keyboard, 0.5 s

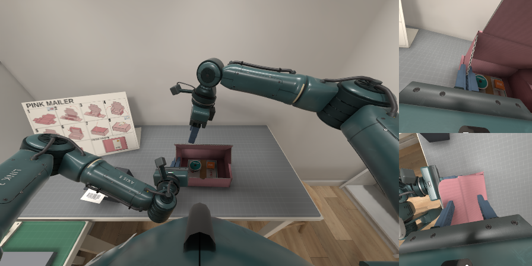R -24 313 344, -26 97 -3, 3 4 100, 55. L -90 445 326, 3 35 94, 100 -2 -3, 2. Base. Head 0 42. Camera 1407, 0 67 74, 100 0 0

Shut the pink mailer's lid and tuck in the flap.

R> f46 s16 z12 L> x2
